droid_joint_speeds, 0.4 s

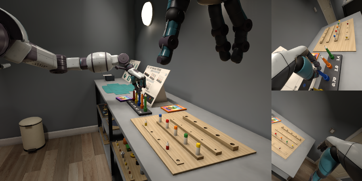R joints 42 108 -4 130 88 -61 43, 545 -408 406, 0 0 -100, 100 0 0, 119, tips 21 -14 152, 30 130 154, 6 130 155. L joints 75 62 -48 84 96 -59 -41, 782 437 125, 7 -4 -100, -65 75 -8, 0, tips 15 -47 153, 34 -64 155, 9 -56 87. Torso joints 462. Base. Camera 323 -657 415, 36 90 -23, 93 -37 -2

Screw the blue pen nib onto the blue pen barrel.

[0.02, 0.00, -0.01, 0.00, 0.00, 0.00, 0.00, 0.00, 0.000, 0.000, 0.000, 0.000, 0.000, 0.000, 0.000, 0.000, 0.000, 0.00, 0.00, 0.00, 0.01, 0.00, 0.00, 0.00, 0.98, 0.012, 0.022, 0.000, -0.011, -0.020, 0.001, 0.000, 0.000, 0.000, 0.000, 0.000, 0.000, 0.000]
